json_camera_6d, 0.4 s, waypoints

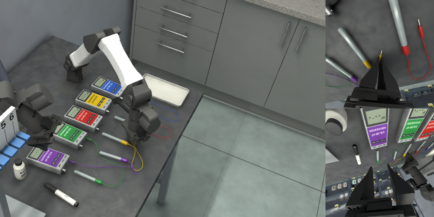R -370 110 1347, 43 59 68, 22 -80 56, 40. L -125 102 1584, -10 73 68, 86 -28 42, 5. Camera 1215, 12 -70 -71
{"right": {"position": [-0.370, 0.110, 1.347], "rotation": [-0.874, 0.089, 0.477, 0.222, -0.800, 0.557], "gripper": 0.040}, "left": {"position": [-0.125, 0.102, 1.584], "rotation": [-0.496, -0.629, 0.598, 0.862, -0.278, 0.423], "gripper": 0.005}}

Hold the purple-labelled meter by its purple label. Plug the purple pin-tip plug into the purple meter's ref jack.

{"right": {"position": [-0.370, 0.110, 1.347], "rotation": [-0.875, 0.089, 0.476, 0.222, -0.800, 0.557], "gripper": 0.040}, "left": {"position": [-0.126, 0.100, 1.580], "rotation": [-0.629, -0.570, 0.528, 0.772, -0.382, 0.508], "gripper": 0.000}}
